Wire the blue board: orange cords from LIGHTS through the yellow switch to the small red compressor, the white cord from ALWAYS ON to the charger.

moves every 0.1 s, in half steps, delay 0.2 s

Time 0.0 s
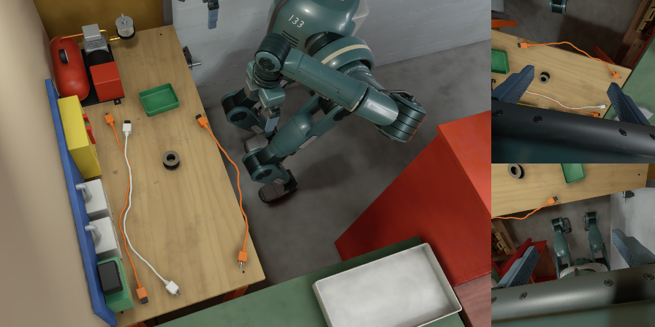C564 R491735475500600500462500592110e489694549 L528745407499600500538500407110e596705380

hold
B499501496
B498505485
B495509469
B493514454
B491518442
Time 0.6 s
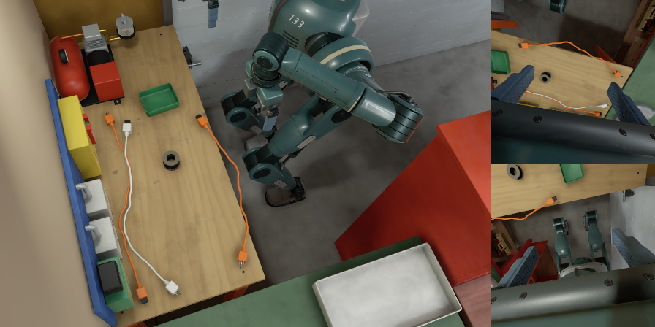C564 R491735477500600500465500593110e491694549 L526745408499600500535500406110e595705380

B490521433
B489522427
B489522426
B490522428
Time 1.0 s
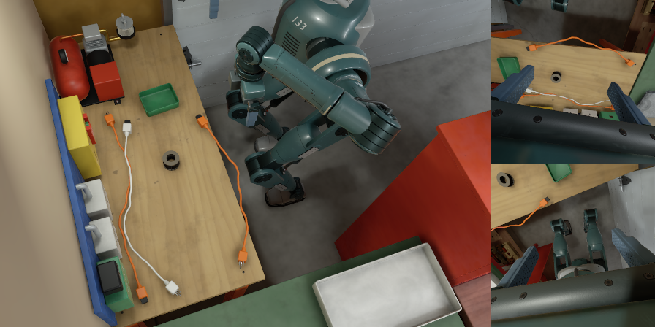C564 R495735486500600500481500598110e505694557 L517745412499600500518500402110e581705373

B491520433
B492518442
B493514454
B495509469
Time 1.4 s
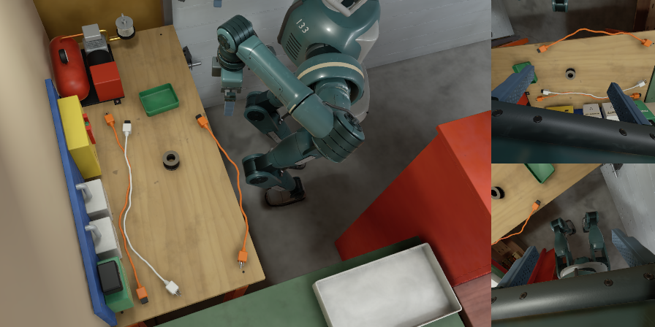C564 R501735495500600500502500600110e526694563 L507745419499600500498500400110e562705367

B498504485
hold
hold
hold
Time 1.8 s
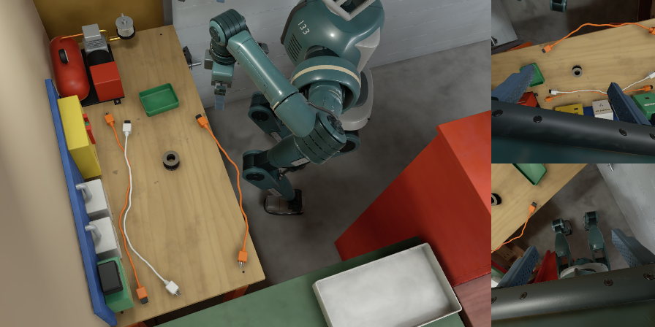C564 R503735499500600500510500600110e536694565 L504745422499600500490500400110e552705366

hold
hold
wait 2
L497500497501496501500
L494500495503492503500
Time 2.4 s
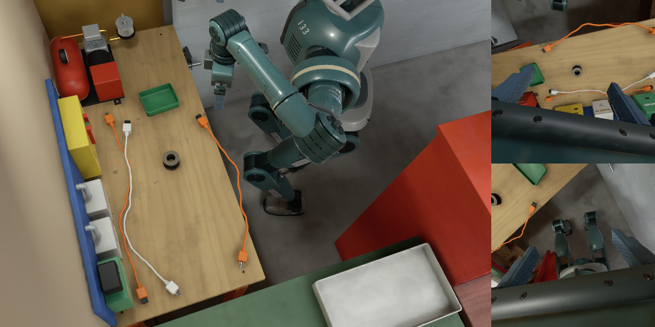C564 R503735499500600500509500600110e536694565 L504745422499600500490500400110e552705366

L491502489506486503500
L488502483507480504500e515508490
L484502479510476504500e519508488
L481504477511472505500e521514487
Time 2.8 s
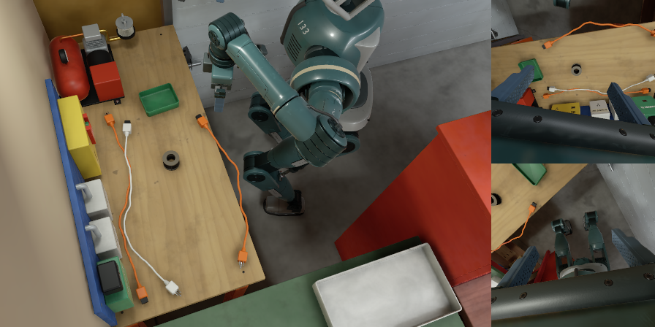C564 R503735499500600500509500600110e536694565 L503746420497600503498503400110e553706365

L476506472514466505500e522520482
L473508467516462507500e523524481
L472508463519458506500e525528477
L470512461521454506500e525534477
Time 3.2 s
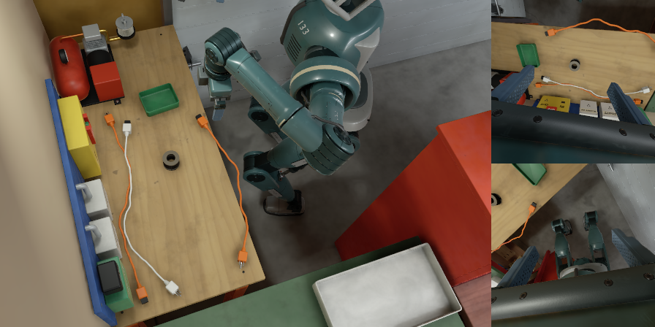C564 R503735499500600500509500600110e536694565 L498746415492599511519513403110e557709362

L467516459523452505500e525536477
L465522456527450503500e522542477
L463526455528448502500e519546477
L462530456530446500500e518550478
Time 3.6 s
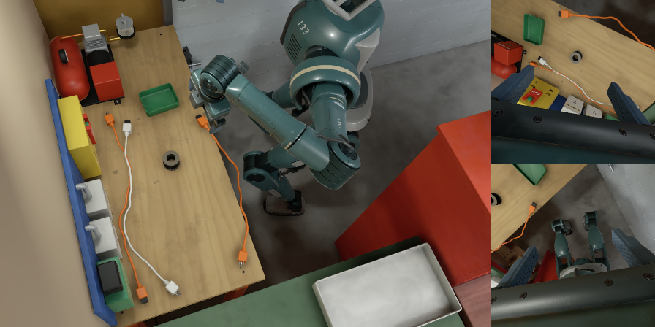C564 R503735499500600500509500600110e536694565 L492749407483596523549529418110e562716357

L459536462531446499500e513552480
L456542465532448497500e509554481
L455548469535448495500e502560483
L453552478537450493500e494562486
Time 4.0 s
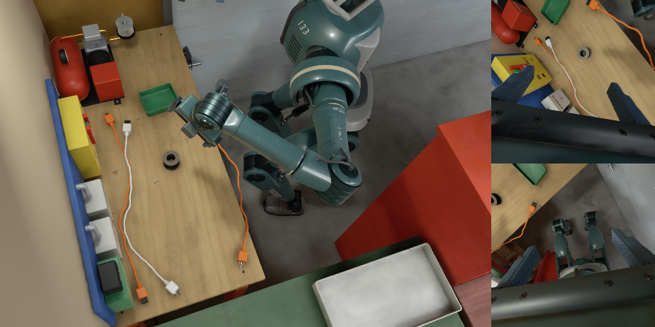C564 R503735499500600500509500600110e536694565 L483756398472589536575544451110e566726352

L450556486535452492500e488562489
L449560496535454489500e480560492
L446564507535458486500e472558495
L447564519533462485500e467552500
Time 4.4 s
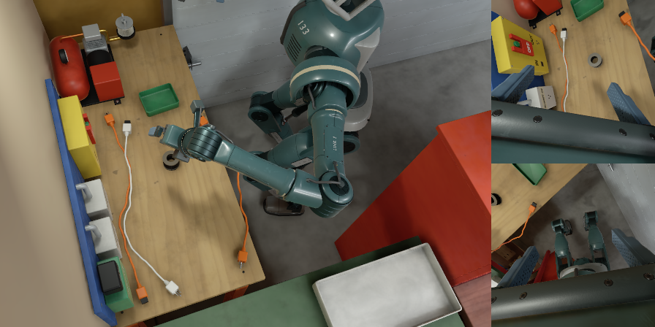C564 R503735499500600500509500600110e536694565 L473767394462580547588546492110e565739349

L446566529532464483500e465550503
L446562537529466483500e456548506
L446560546526468484500e452540510
L447554554524472484500e447528513
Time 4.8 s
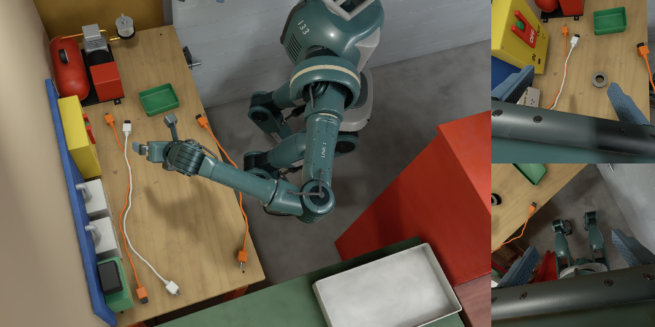C564 R503735499500600500509500600110e536694565 L461780399457572555590533527110e558751349

L450550560521476484500e448516514
L454546561516478485500e444512519
L458544562514480485500e444510522
L461540562512482487500e446504523
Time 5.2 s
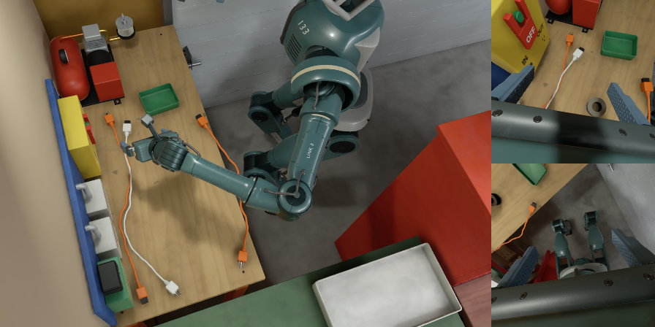C564 R503735499500600500509500600110e536694565 L450791411455568558586516548110e547757352

L464534559508482488500e448494523
L465528555507484490500e450490524
L468524549505486491500e451488526
L472520542503488494500e454482526
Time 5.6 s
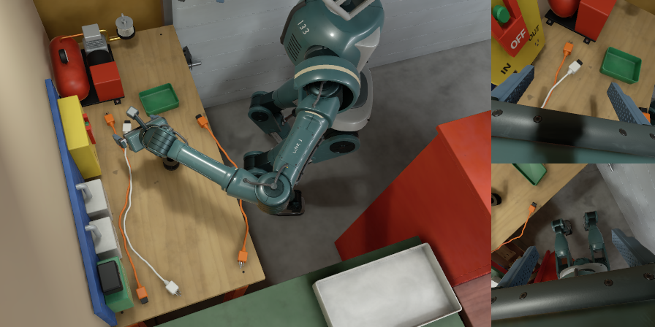C564 R503735499500600500509500600110e536694565 L442799424454568557580504560110e536758357

L474516536500488494500e463476522
L477512533498488496500e465476522
L478510526499490499500e470478521
L479508519499490499500e475480518
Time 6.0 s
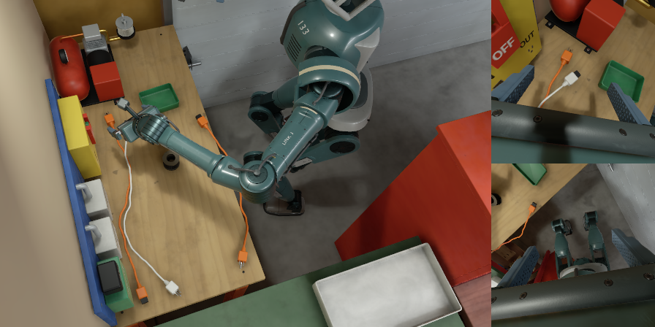C564 R503735499500600500509500600110e536694565 L436803433452569554574498567110e527754362

Re501498501 L481506515499492499500e478478518
L483504512497492500500e482476516
L486502509e484482515
L489500506499496501500e490482510
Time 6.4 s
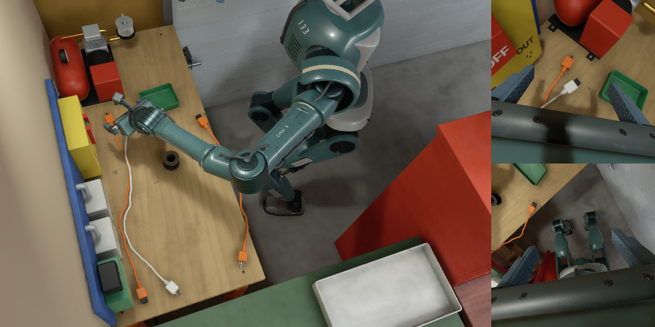C564 R503735499500600500509500600110e536693565 L432804437450570550570498572110e521750367

L490500502500496500500
L493500502500496500500
L496498502
hold
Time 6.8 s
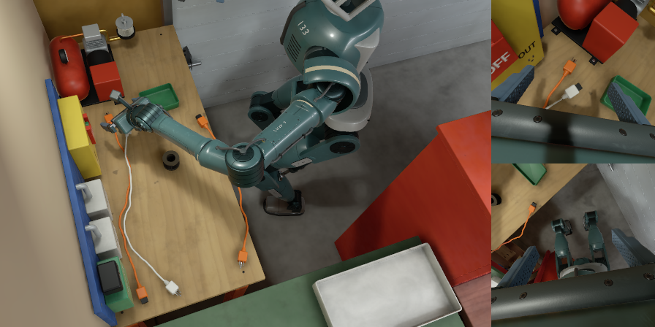C564 R503735499500600500509500600110e536694564 L430805438448571548567499574110e518746369

hold
L497512503499500501460
L490526507497500500460
L486542512499502499460
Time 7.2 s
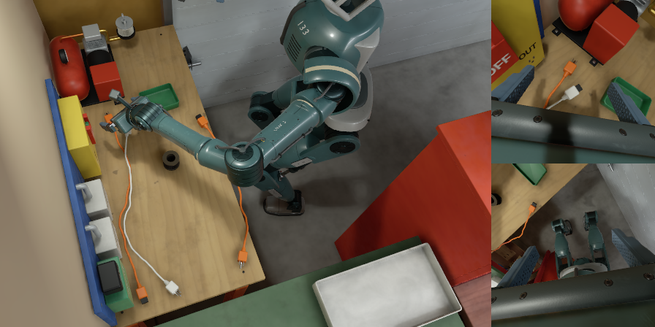C564 R503735499500600500509500600110e536694564 L429804438447570547567500575109e518746370

L482548513500502500460
L482550513500502500460
L484546515500502500464
L486538512500502500500
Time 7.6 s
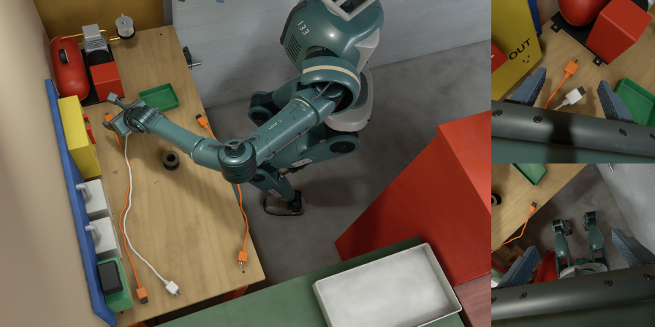C564 R503735499500600500509500600110e536694564 L426813441448571547567500574073e514750373

L489530509499502501500
L495514506
L499504501
hold
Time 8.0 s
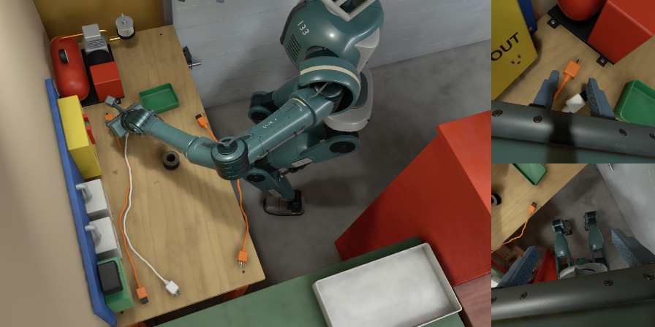C564 R503735499500600500509500600110e536694564 L424821443449571548569501573042e511754377

hold
L492508506
L485516513e482508522
L479526519e477512530
L477530519500498500500e477520533
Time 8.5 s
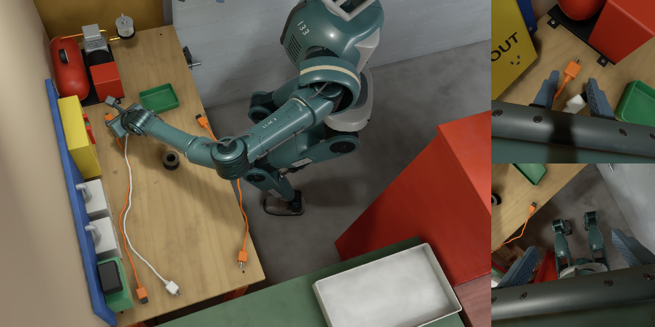C564 R503735499500600500509500600110e536694564 L423821443448571548568501573042e510755378

L479532519e483524530
L484530515
L489528509
L494526503
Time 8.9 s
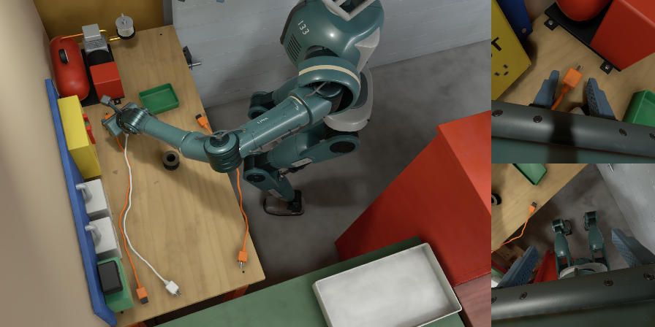C564 R503735499500600500509500600110e536693565 L419827448448571548568500573042e506759384

L497520503
L499516501
hold
L500502500
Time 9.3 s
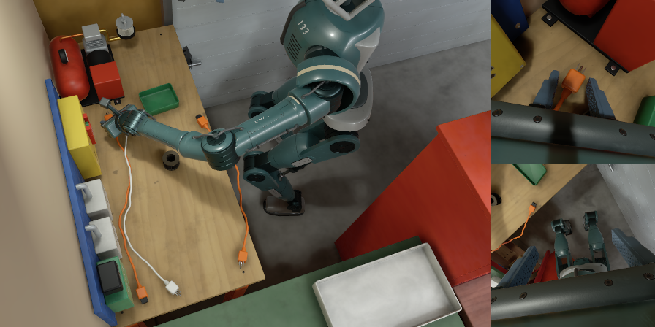C564 R503735499500600500509500600110e536694565 L417832449448571548568500573042e505763387

hold
L500500500500500500460
L500500500500500500460
L500500500500500500462
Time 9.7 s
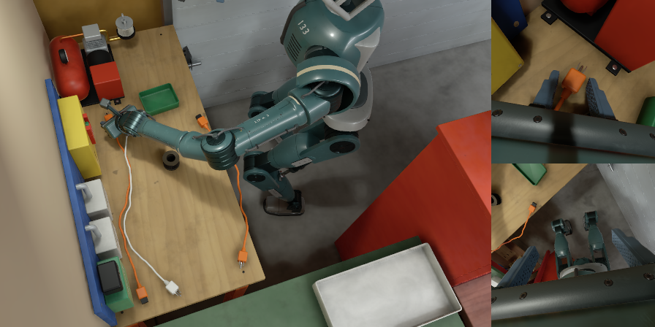C564 R503735499500600500509500600110e536694565 L417833449448571548568501573042e505764388

hold
hold
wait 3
L505500510
L511498521
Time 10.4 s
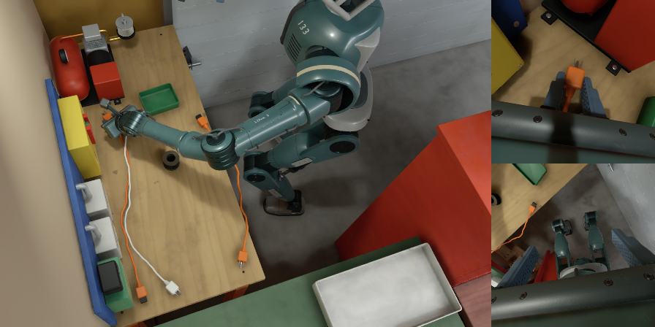C564 R503735499500600500509500600110e536694565 L417833449448571548568501573025e505764388

L517498532
L518498536
L517500532
L514502524500500500521
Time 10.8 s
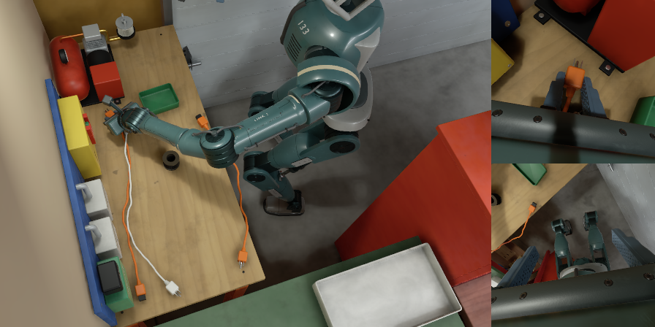C564 R503735499500600500509500600110e536694565 L419833453448571548568501573025e504761389

L507502512
L503500506
hold
hold
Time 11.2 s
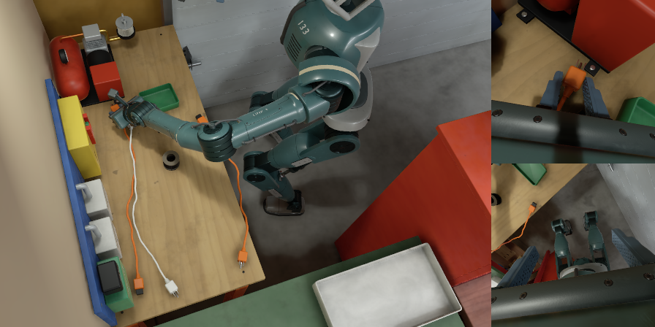C564 R503735499500600500509500600110e536694565 L422833458448571548568501573036e502758391

hold
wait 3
Le505514494
Le510526490
L500502500e510530490
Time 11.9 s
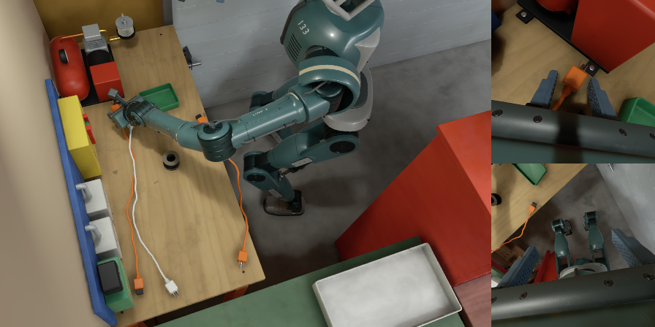C564 R503735499500600500509500600110e536694565 L422833458448571548568501573046e502758391

Le505520494
hold
hold
hold
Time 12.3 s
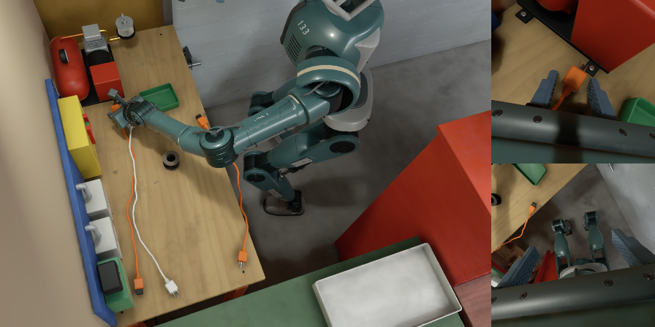C564 R503735499500600500509500600110e536694565 L422833458448571547568501573046e504763389

L500502500500506500500
L500500500500512500500
L500500500500518500500
L499500501500522500500
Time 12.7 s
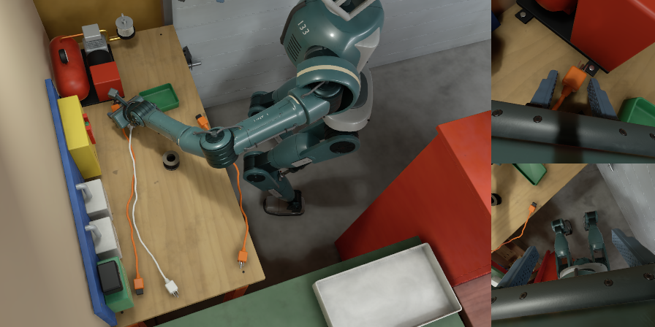C564 R503735499500600500509500600110e536694565 L422833458449571548569501572046e504764389

L500500503500528500500
L499500504500530500500
L500500503500528500500
L500500503500524500500
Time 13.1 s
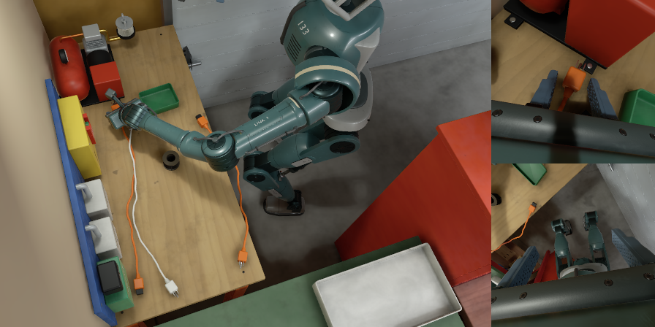C564 R503735499500600500509500600110e536694565 L422833458457571556579501561046e505769389

L500498503500520500500
L500500500500514500500
L500500500
L500500500500502500500
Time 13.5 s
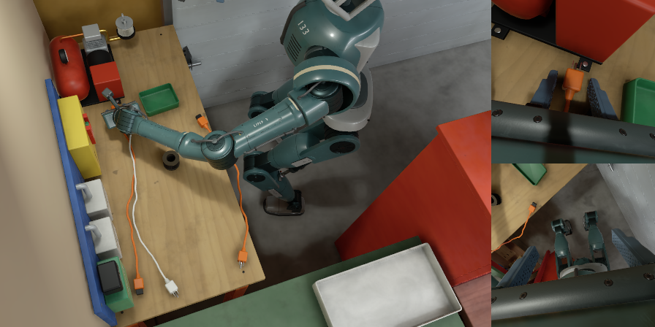C564 R503735499500600500509500600110e536694565 L422833459468571563589500546046e505773393

hold
L500500500500500500460
L500500500500500500460
L500500500500500500460
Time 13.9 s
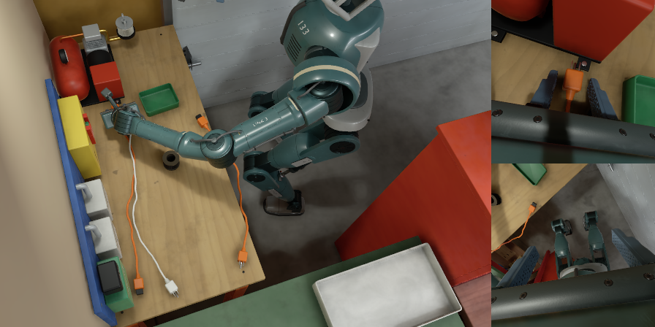C564 R503735499500600500509500600110e536694565 L422833459470571564590500543046e504774393

L499500499500500500464
hold
hold
hold
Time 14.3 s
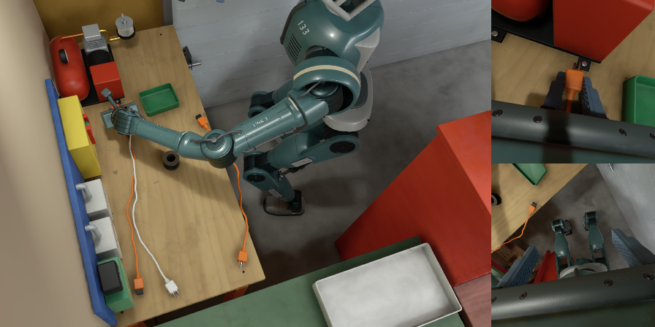C564 R503735499500600500509500600110e536694565 L421833459470571564590500543025e504774394

hold
L500486500500498500500
L500468500500496500500
L497444500500494500500
L499430501500494500500
L497412500500490500500
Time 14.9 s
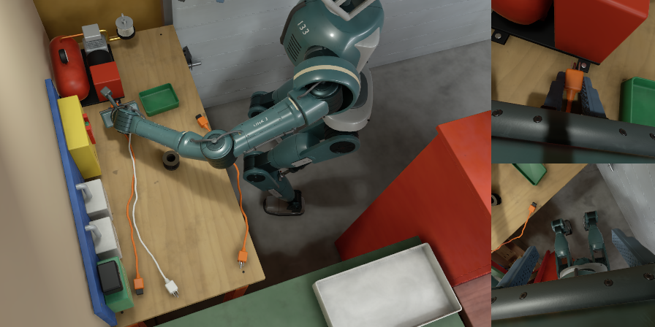C564 R503735499500600500509500600110e536694565 L421830459469571563590500544024e504772392

L502400504500488500500
L516396515500484500500
L535406527500480500500e513426468
Re499498501 L555422541501476499500e513422474
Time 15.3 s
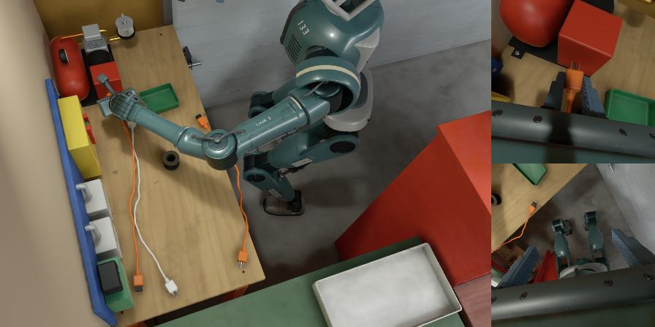C564 R503735499500600500509500600110e536694565 L421813459464571561587501550024e505762387

L568436550501472499500e512424484
L577452555501470499500e508438494
L581460560501470499500e503454503
L584468559501472499500
